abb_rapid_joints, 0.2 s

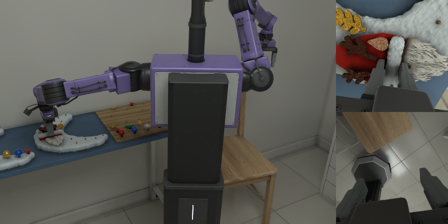R joints 161 -17 -29 108 47 -76 -14, 451 -349 344, 0 0 -100, 0 -100 0, 94. L joints 96 117 64 92 -70 -82 -62, 240 670 63, 0 0 -100, -88 -47 0, 27. Torso joints 761. Base. Camera -1256 79 927, 89 2 -45, 2 -100 1
T_ROB_R: MoveAbsJ [160.5,-16.6,-28.6,107.9,47.3,-75.8,-14.3], vmax, fine, tool0;
T_ROB_R: g_MoveTo 94.0;
T_ROB_L: MoveAbsJ [96.1,116.7,63.6,91.7,-70.2,-81.9,-62.1], vmax, fine, tool0;
T_ROB_L: g_MoveTo 26.8;
Set_torso [761.0];
Set_base [0.0,0.0,0.0];

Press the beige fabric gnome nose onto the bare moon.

T_ROB_R: MoveAbsJ [160.5,-16.5,-28.6,107.9,47.3,-75.7,-14.4], vmax, fine, tool0;
T_ROB_L: MoveAbsJ [94.7,118.6,68.8,98.0,-69.4,-87.2,-55.4], vmax, fine, tool0;
